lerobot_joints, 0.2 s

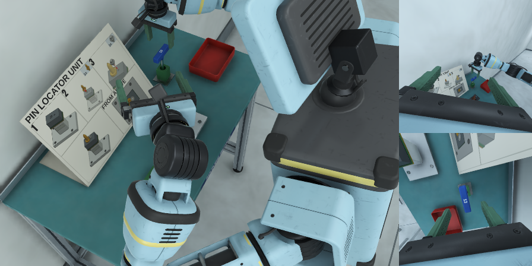R joints 94 27 -67 57 -108 101 -60, 614 -266 1038, -1 0 -100, 100 -4 -1, 70. L joints 85 49 -19 135 -102 73 25, 393 149 1387, 67 -71 -19, -74 -66 -14, 110. Torso joints 493. Base. Camera 87 589 2023, 22 -49 -84, -91 -41 0
{"right_j1.pos": 94.1, "right_j2.pos": 27.0, "right_j3.pos": -66.8, "right_j4.pos": 57.5, "right_j5.pos": -107.6, "right_j6.pos": 101.4, "right_j7.pos": -60.4, "right_grip.pos": 64, "left_j1.pos": 85.3, "left_j2.pos": 48.6, "left_j3.pos": -18.9, "left_j4.pos": 135.0, "left_j5.pos": -101.6, "left_j6.pos": 72.7, "left_j7.pos": 24.8, "left_grip.pos": 100, "t1.pos": 492.8, "forward.pos": 0.0, "left.pos": 0.0, "turn_left.pos": 0.0}

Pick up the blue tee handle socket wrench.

{"right_j1.pos": 93.1, "right_j2.pos": 26.9, "right_j3.pos": -67.0, "right_j4.pos": 57.4, "right_j5.pos": -107.9, "right_j6.pos": 100.2, "right_j7.pos": -60.5, "right_grip.pos": 64, "left_j1.pos": 85.2, "left_j2.pos": 48.7, "left_j3.pos": -18.8, "left_j4.pos": 135.0, "left_j5.pos": -101.6, "left_j6.pos": 72.6, "left_j7.pos": 24.7, "left_grip.pos": 100, "t1.pos": 493.0, "forward.pos": 0.0, "left.pos": 0.0, "turn_left.pos": 0.0}
